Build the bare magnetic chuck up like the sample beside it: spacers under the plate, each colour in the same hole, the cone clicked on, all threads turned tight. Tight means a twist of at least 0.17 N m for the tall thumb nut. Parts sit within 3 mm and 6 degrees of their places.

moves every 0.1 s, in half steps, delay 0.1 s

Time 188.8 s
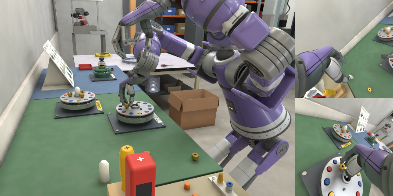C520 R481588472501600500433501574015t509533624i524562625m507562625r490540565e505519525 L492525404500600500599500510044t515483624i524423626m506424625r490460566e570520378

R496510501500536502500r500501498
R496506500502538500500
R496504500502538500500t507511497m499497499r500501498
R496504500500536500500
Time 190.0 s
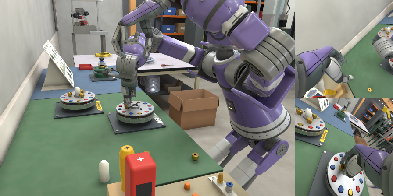C520 R481589472500600500506500600010t505535623i524561625m507560624r490541560e505525513 L492525404500600500599500510044t515483624i524423626m506424625r490460566e570520378

R496502501500510500500t515519494i497489496m499493497r500501499
Rt516520493
Rt516521493i497488496m499492497r500501499
Rt513517495i498491497m500494498
R498502502500496500500t505506499i500497499m500498499
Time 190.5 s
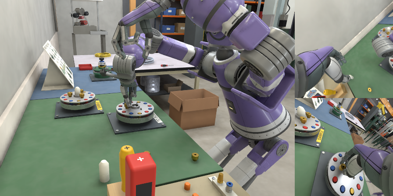C520 R481589472500600500512500599009t504536623i524560625m506559624r490542559e505526513 L492525404500600500599500510044t515483624i524423626m506424625r490460566e570520378

R498504502500488500500t500499500i500501500m500501500r500499501
R498504500500478500500t500499500i500501500m500502500
R498502500500464500500t501498500i500502500m500503500
R498500500500436500500t501498500i500502500m500503500
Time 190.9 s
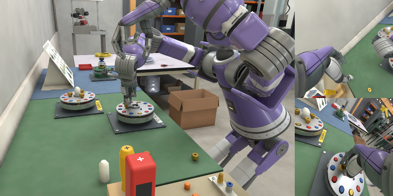C520 R481589472500600500505500600012t503534623i524561625m506560623r490542559e505526513 L492525404500600500599500510044t515483624i524423626m506424625r490460566e570520378

R500500502498412500500t503493501i500506500m500507501r500500501
R500500502498398500500t508492501m500508501r500499503e503466555
R500500500500396500500t509494501m500505501r500499505
R502500500500398500500m500501501
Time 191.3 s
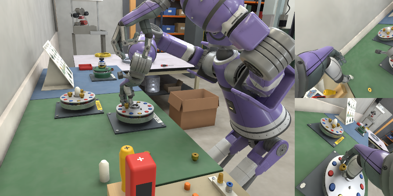C520 R480590472500600500445500584024t507528624i524567625m506567624r490541561e505520522 L492525404500600500599500510044t515483624i524423626m506424625r490460566e570520378

R502500500500402500500t504500500r500500503
R500498500500438500500r500500502
R500500502t499501500
hold
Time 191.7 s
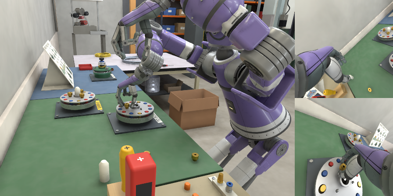C520 R480590472500600500406500534029t518525624i524568625m506569625r490540565e505518535 L492525404500600500599500510044t515483624i524423626m506424625r490460566e570520378

Rt496501500
Rt497502500i500497500m500497500
Rt497504500i500495500m500495500
Rm500495500
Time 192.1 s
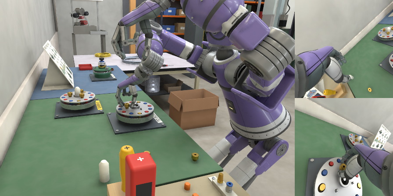C520 R480589472500600500405500532026t518526624i524567625m506567625r490540566e505518536 L492525404500600500599500510044t515483624i524423626m506424625r490460566e570520378

R500502504500504500500t497504500i499495500m500495500
R500502504500506500500t497504500i500495500m500495500
Rt497499500i500495500m500495500
R500502502500506500500i500497500m500495500
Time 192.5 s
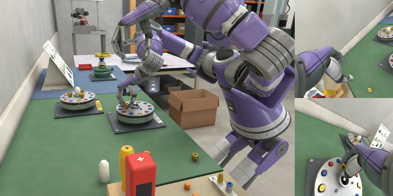C520 R480589472500600500406500534017t518529625i524561626m506561626r490540566e505518536 L492525404500600500599500510044t515483624i524423626m506424625r490460566e570520378

R502502502500518500500t498511496i499495498m500495497r500500499
R502502500500530498500t500524492i498491496m499491495r500500497
R502502500500536498500t502533487i497486494m499487492
R500500500500538500500t503530488m499486493r500500497e502498466
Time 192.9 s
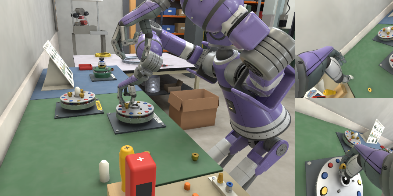C520 R480590472500600500412500547014t516531624i524559625m506560625r490540564e505519533 L492525404500600500599500510044t515483624i524424626m506424625r490460566e570520378

R500500500500538500500t502522492i498490496m500489495r500500497
R500500500502536500500t503522492
R500500502502536500500t505520493i498491497r500500497
R500500502500536500500t507523491i497490496m499488494r500501497
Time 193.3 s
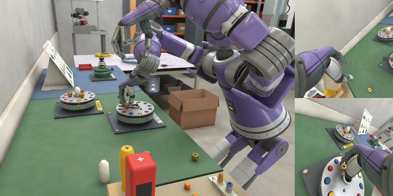C520 R480590472500600500428500569013t513532624i525559625m507560625r490540561e505519526 L492525404500600500599500510044t515483624i524423626m506424625r490460566e570520378

R500500502500536500500t508526490i497488496m499486494
R500500502500536500500t509529488i497487495m499485493r500501498
R500500502500536500500t510529488r500501498
R500500502500538500500m499484492
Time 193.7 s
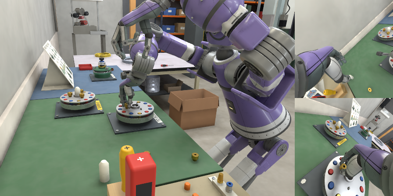C520 R480590472500600500448500586012t512532624i525558625m507560625r490542558e505521521 L492525404500600500599500510044t515483624i524423626m506424625r490460566e570520378

R500500502500538500500t512529488i496488495r500501499
R500500502500536500500
R500500502500536500500t513530487r500501499
R500500502500538500500
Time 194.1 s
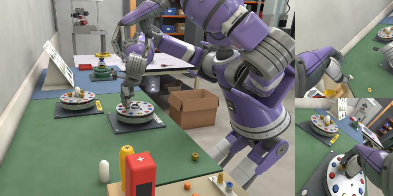C520 R480590472500600500473500596012t512532624i524557625m507560625r490543556e505523517 L492525404500600500599500510044t515483624i524423626m506424625r490460566e570520378

R500500502500538500500t515530487
R500500502500536500500
R500500502500536500500
R500500502500534500500t516531486e502504486
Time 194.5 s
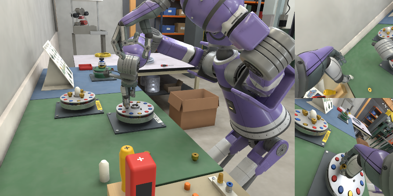C520 R480590472500600500496500600012t512531624i524557625m508561625r490543555e504526514 L492525404500600500599500510044t515483624i524423626m506424625r490460566e570520378

R500500502500522500500
R500500502500510500500t518531486m498483491
hold
hold
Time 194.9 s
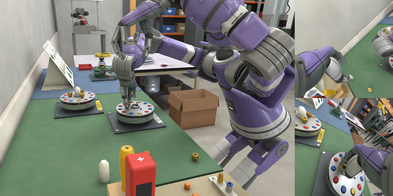C520 R480590472500600500512500599013t512531624i524557624m508561625r490543555e505526512 L492525404500600500599500510044t515483624i524423626m506424625r490460566e570520378

R500500502500504500500t510517495i498494498m498491496
Rt492497500i501501500m499500500
Rt485484505i501504501m500504501
Rt486485504i501504501m501505501
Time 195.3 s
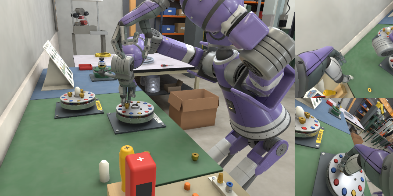C520 R479590473500600500514500599001t527541621i524555624m507559625r490543555e505527513 L491525404501600500599500510044t515483624i524423626m506424625r490460566e570520378

R505498495t488491502i500504501m501504501
R504494497t491496500i500504500m501503500
R502480500t496492500i500511500m500507500r500498504
R500470500500492500500t499488500i501516500m499510500r500497506
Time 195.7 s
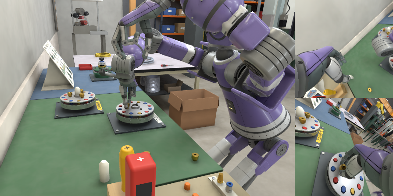C520 R480589472500600500514500599021t513527624i524561625m508565625r490543556e505526512 L492525404500600500599500510044t515483624i524423626m506424625r490460566e570520378

R500478500500456500500t502492500i500512500r500497507
R500490500500416500500i499505500m499505500r500499506
R500498502500396500500t502501500r500500504
R500500500500390500500t501501500m499500500r500500503e502470563
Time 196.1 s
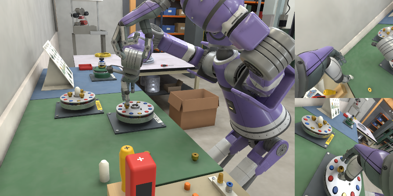C520 R480585472500600500482500598041t514518624i524575625m507574625r490540563e506522516 L492525404500600500599500510044t515483624i524423626m506424625r490460566e570520378

R500500500498390500500
R500500500498394500500
R500500500500392500500e503490591
R500500500500392500500
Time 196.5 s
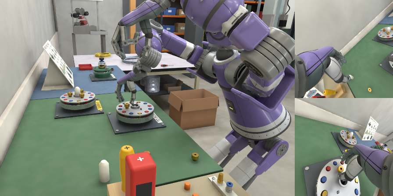C520 R480585472500600500411500546040t515519624i523574625m506574625r490540566e506517531 L492525404500600500599500510044t515483624i524423626m506424625r490460566e570520378

R502500500500390498500e496538610
R502498496498398498500
R507488477498430500500
R515478447498458500500
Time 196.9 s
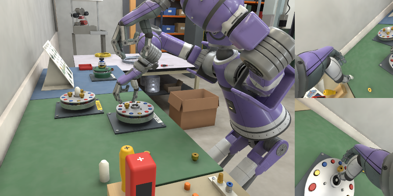C520 R481584471500600501404500472040t515519624i523574625m506574625r490540566e506522552 L492525404500600500599500510044t515483624i524423626m506424625r490460566e570520378

R524492420500468500500
R529512409500468500500
R530524405498466498500e487508428
R530524403498466498500
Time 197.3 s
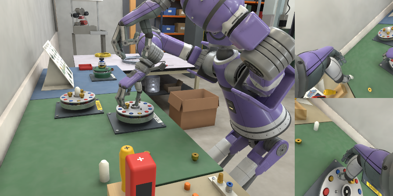C520 R486584454500600501415500448040t515519624i523574625m506574625r490540566e504523544 L492525404500600500599500510044t515483624i524423626m506424625r490460566e570520378

R532524405498466500500
R532522403498466500500
R530524403498464500500
R530522405498464500500
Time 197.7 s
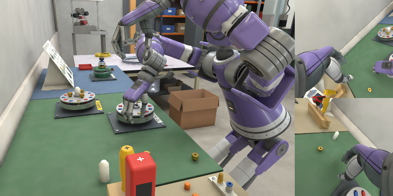C520 R492588436500600501429501430040t515519624i523574625m506574625r490540566e502527527 L492525404500600500599500510044t515483624i524423626m506424625r490460566e570520378

R532522403498464500500
R530524405500466500500
R527530411500468502500e515532425
R524532422498472502500e516532437
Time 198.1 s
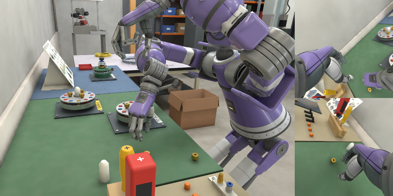C520 R500594413500600501453501412040t515519624i523574625m506574625r490540566e503533511 L492525404500600500599500510044t515483624i524423626m506424625r490460566e570520378

R513522457498484500500e510518467
R504508486e504508486
hold
hold
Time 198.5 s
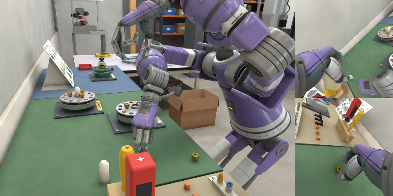C520 R502598405500600500462500408040t515519624i523574625m506574625r490540566e505538502 L492525404501600500599499510044t515483624i524423626m506424625r490460566e570520378

hold
R500500500
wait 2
R500516500t500505500i500496500m500495500e496520500 Le498500500
R500530498e494538499
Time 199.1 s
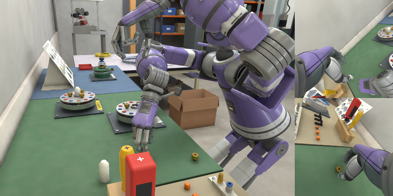C520 R502598405500600500462500408040t515519624i523574625m506574625r490540566e505538502 L492525404500600500599500510044t515483624i524423626m506424625r490460566e570520378

R500532498m500495500e496532498
R500528500t500504500i500497501m500495500e498518502
R500518500t500504500i500497501m500495500e498512502
R500510500t500504500i500496500m500495500 Le504498500
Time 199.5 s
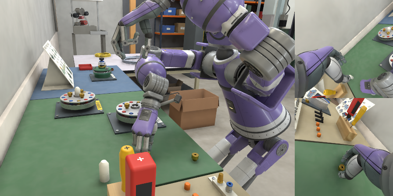C520 R502604405500600500462500408030t515524624i523570625m506568626r490540566e505543502 L492525404500600500599500510044t515483624i524423626m506424625r490460566e570520378

R500502500t500504500i500494500m500495500
Rt500504500i500494500m500495500
Rt500504500i500495500m500494500
Rt500499500i500494500m500499500
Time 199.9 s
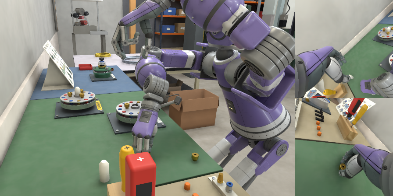C520 R502605405500600500462500408018t515529624i523563626m506562626r490540566e505544501 L492525404501600500599499510044t515483624i524423626m506424625r490460566e570520378

Rt500501499i500498499m500498499
Rt501508498i500496499m500496498r500500499
Rt502515496i499495498m500493497r500500497
hold
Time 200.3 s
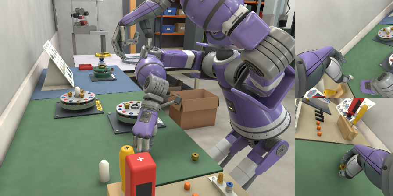C520 R502605405500600500462500408016t515529624i524561626m506560626r490540565e505544501 L492525404500600500599500510044t515483624i524423626m506424625r490460566e570520378

R500498500t501513497i499494498r500500497
R500494500t501512497r500500497
R500484500
R499476508r500500497
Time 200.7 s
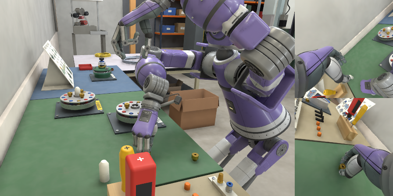C520 R502604405500600500462500408015t515531624i524561626m506560625r490540561e505544501 L492525404500600500599500510044t515483624i524423626m506424625r490460566e570520378

R495468544
R492466584r500501497
R489466603t501513497
R489466605t502514496i498493498m499493497r500501498
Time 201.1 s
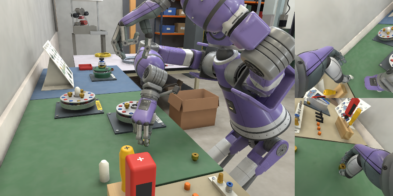C520 R501598416499600500462500408015t515531624i524561626m506560625r490541558e502539511 L492525404500600500599500510044t515483624i524423626m506424625r490460566e570520378

R489464607t502516495i498492497m499492496r500501499
R491466606t502517495i498491497r500501499
R491466606m500492497r500501499
R491466608r500501499
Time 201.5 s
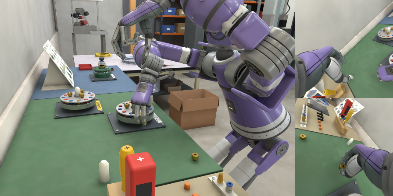C520 R499590439499600499461499408014t515531624i524561625m506559625r490542556e499535534 L492525404500600500599500510044t515483624i524423626m506424625r490460566e570520378

R491466608e523486608
R489470605e530490602
R490488594
R495506572
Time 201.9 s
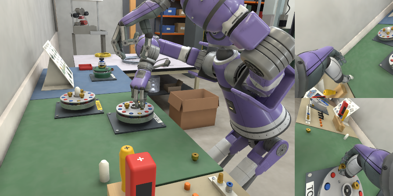C520 R497584462499600499461499408014t515531624i524561625m506559625r490543556e504533557 L492525404500600500599500510044t515483624i524423626m506424625r490460566e570520378

R497510542
Rt502514495i498492497m500494497
Rt501511497i498493498m500495498
hold
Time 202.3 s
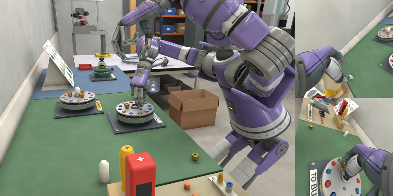C520 R496585469500600500462500408014t515531624i524561625m506559625r490543556e507535567 L492525404500600500599500510044t515483624i524423626m506424625r490460566e570520378

Ri499493498
hold
hold
hold
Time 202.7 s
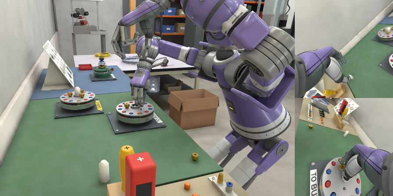C520 R496585469500600500462500408014t515531624i524561626m506559625r490543556e507535567 L492525404500600500599500510044t515483624i524423626m506424625r490460566e570520378

hold
hold
hold
R500498500
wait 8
R498504500
R496508500
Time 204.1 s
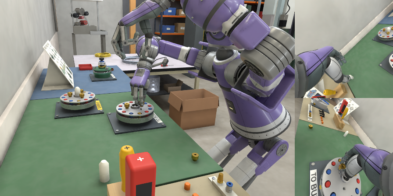C520 R496585469500600500462500408014t515531624i524561626m506559625r490543556e507535567 L492525404500600500599500510044t515483624i524423626m506424625r490460566e570520378

R498510500
R500510500
R500510500
R500508500
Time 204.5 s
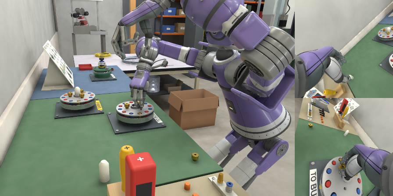C520 R496587469500600500462500408014t515531624i524561626m506559625r490543556e507536567 L492525404500600500599500510044t515483624i524423626m506424625r490460566e570520378

hold
R500500500
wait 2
R500500500500516500500
R502500502500536500500
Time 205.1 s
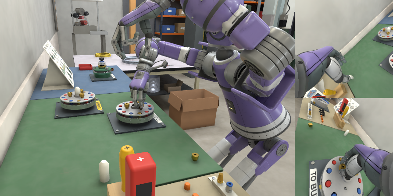C520 R495588469500600500460500408014t515531624i524561626m506559625r490543556e507537567 L492525404500600500599500510044t515483624i524423626m506424625r490460566e570520378

R502502502500564500500
R502502500500590500500t503513496i498492497
R502502500500604500500t503515495i498491496m500494497
R502500500500606500500t504516495i498490496m500493497
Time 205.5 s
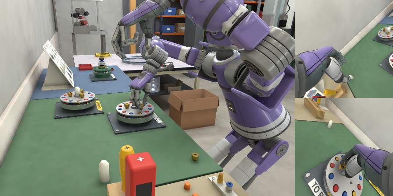C520 R496588469500600500425500434014t514531624i524561626m506560626r490543556e505534561 L492525404501600500599499510044t515483624i524423626m506424625r490460566e570520378

R502500500502608500500
R502500500502608500500m500492497e492472386
R502500498502610500500e508450386
R502500498502610500500e523436394
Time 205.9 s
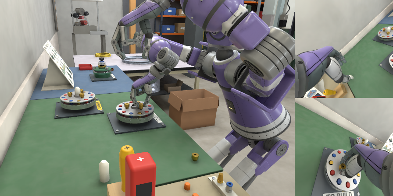C520 R496588469501600499401501516014t515532624i524561625m506560625r490543556e501529540 L492525404501600500599499510044t515483624i524423626m506424625r490460566e570520378

R502500498502612500500e522460402
R502500498502610500500e514490421
R500500498502610500500e517492432
R500500498502606500500
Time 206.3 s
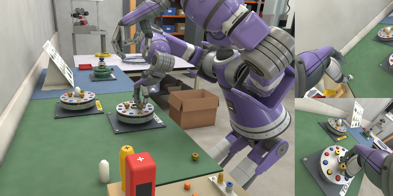C520 R496588469500600499437501578014t515532624i524561625m506560625r490543556e505521521 L492525404500600500599500510044t515483624i524423626m506424625r490460566e570520378

R500498498500606500500e502514464
R500500498500610498500
R498500498500608500500
R498498498500608500500
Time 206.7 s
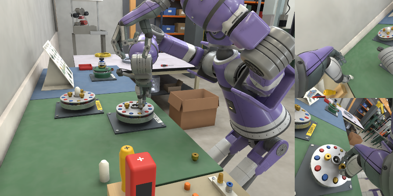C520 R496588469500600500521500598014t515532624i524561625m507559625r490543556e506523512 L492525404500600500599500510044t515483624i524423626m506424625r490460566e570520378

R498500498500610500500e490514517
R498500500500606500500
R498498500500608500500
R498500500500610500500
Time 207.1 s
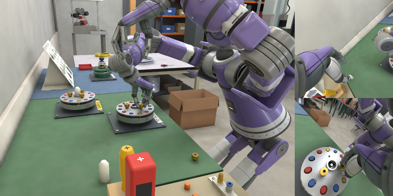C520 R496588469500600500585500552014t515532624i524561625m507559625r490543556e504526516 L492525404500600500599500510044t515483624i524423626m506424625r490460566e570520378

R498500500500608500500
R498498502498608500500
R498498502498610502500
R500500502500608500500
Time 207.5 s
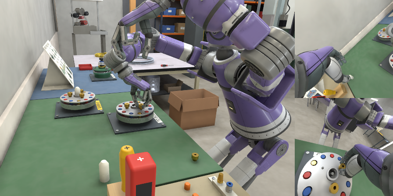C520 R495588469500600500596500473013t514532624i525561625m507559625r490543556e502526532 L492525404500600500599500510044t515483624i524423626m506424625r490460566e570520378

R500500502500608500500e518492601
R500500502500608500500e519508603
R500500504498606502500t505516495i497489497e523508592
R500500502498602502500
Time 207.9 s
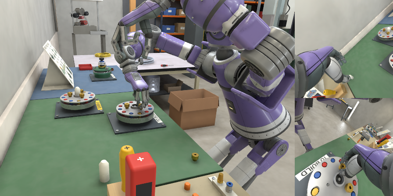C520 R495588469500600501548501412013t515532624i525561625m507559625r490543556e505524553 L492525404500600500599499510044t515483624i524423626m506424625r490460566e570520378

R502500500498568500500e528464532
R502498500498526500500
hold
hold
